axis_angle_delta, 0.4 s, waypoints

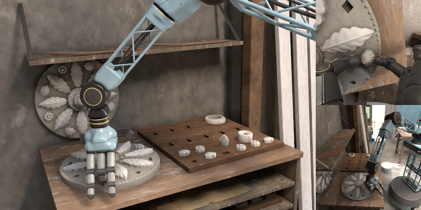R 800 216 37, -2 0 -100, -66 75 1, 28, tips 0 -28 158, 30 110 168, 0 23 160, -30 114 166. Base. Camera 36 867 541, 61 -75 -27, -78 -62 -5

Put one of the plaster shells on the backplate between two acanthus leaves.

position: -0.2 -0.7 1.2; rotation: -0.88 -0.47 -0.01 0.1; gripper: 3.5; thumb: 0.0 -0.3 0.0; index: 0.0 0.7 -0.5; middle: 0.0 0.3 0.0; ring: 0.0 0.6 -0.5
base: 0.0 0.0 0.0
